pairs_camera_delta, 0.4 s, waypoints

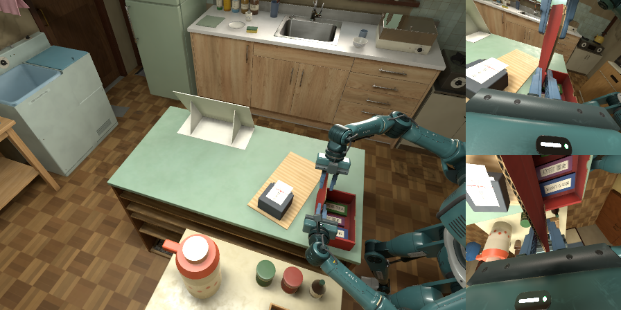R 350 116 1011, -6 88 46, 95 20 -24, 25. L 337 199 1024, 32 -56 76, 95 19 -25, 8. Base. Camera 1945, -1 -67 -74

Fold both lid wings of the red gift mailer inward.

R: position x=+16 y=-40 z=+32 rotation rx=-6.5 ry=+0.3 rz=+3.9 | L: position x=+0 y=+0 z=+1 rotation rx=-0.2 ry=-0.3 rz=-0.2 grip=-8 | base forward=+0 left=+0 turn_left=+0.0
